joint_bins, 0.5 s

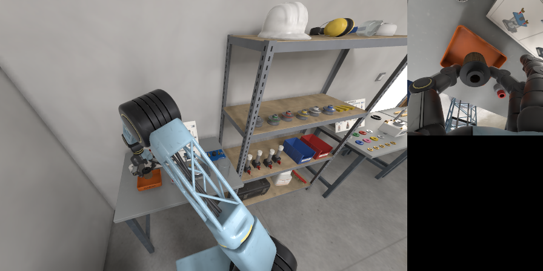R joints -36 43 -9 91 6 46 85, 700 360 905, 2 -2 -100, 51 -86 3, 48, tips 0 -37 175, 30 95 176, 0 34 177, -30 108 171. Torso joints 492. Camera 23 179 1656, 76 -22 -61, -28 -96 0

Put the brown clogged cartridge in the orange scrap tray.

128 136 129 132 130 116 127 57 128 128 128 128 128 128 128 128 128 128 128 128 128
